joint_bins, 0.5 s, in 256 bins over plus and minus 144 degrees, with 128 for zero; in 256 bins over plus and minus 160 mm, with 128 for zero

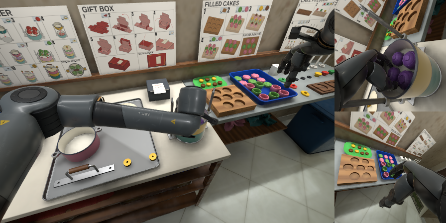R joints 77 114 -66 98 -92 70 -142, 521 -471 261, 0 0 -100, 86 -51 0, 80, tips 17 -1 124, 28 95 125, 6 95 125, -13 40 67. L joints 87 26 -86 104 41 -82 73, 545 -121 87, 19 26 -95, -90 42 -7, 26, tips 16 -16 124, 26 -75 125, 6 -43 74, -13 -40 66. Torso joints 572. Base. Head -7 43. Camera 132 -10 511, 72 -9 -69, -12 -99 0

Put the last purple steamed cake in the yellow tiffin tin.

128 128 128 128 128 128 128 213 128 128 128 128 128 128 128 128 128 128 128 128 128 128 128 128 128 128 128 26 129 127 128 128 129 128 128 128 124 128 127 124 128 128 128 128 128 128
